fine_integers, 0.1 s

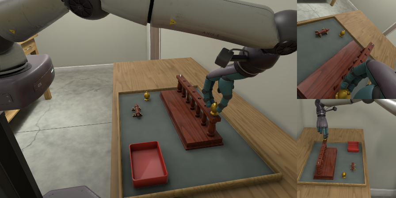R 641 -155 996, 0 0 -100, -24 97 0, 18, tips 15 32 123, 23 64 125, 6 66 125, -10 43 56, -22 42 51. Base. Camera 393 -567 1265, 13 87 -48, 99 -16 -2
64107,-15452,99560,3827,-31169,-20,1765,1475,3191,12342,2286,6356,12451,583,6557,12457,-999,4290,5597,-2188,4200,5059,0,0,0

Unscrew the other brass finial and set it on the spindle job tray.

64008,-15529,101055,3757,-31127,-50,265,1598,5143,11622,2229,5651,12227,572,5543,12072,-1027,4238,5628,-2137,4169,5078,-6,-1,0
